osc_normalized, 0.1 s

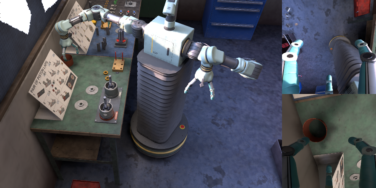R 296 -698 142, 0 1 -100, 16 99 1, 114, tips 0 -65 147, 56 33 147, -56 32 147. L 304 366 386, 0 0 -100, 72 -70 0, 142, tips 0 82 147, 71 -41 147, -71 -41 147. Base. Camera 1303 620 1390, -57 -37 -73, -56 83 2

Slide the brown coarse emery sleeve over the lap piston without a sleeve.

[-0.023, -0.082, -0.078, 0.001, 0.000, -0.034, -0.61, 0.000, 0.000, 0.000, 0.000, 0.000, 0.000, 0.000, 0.000, 0.000, 0.002, -0.002, 0.000, 0.000, 0.000, 0.000, -1.00, 0.000, 0.000, 0.000, 0.000, 0.000, 0.000, 0.000, 0.000, 0.000, 0.000, 0.000, 0.000]
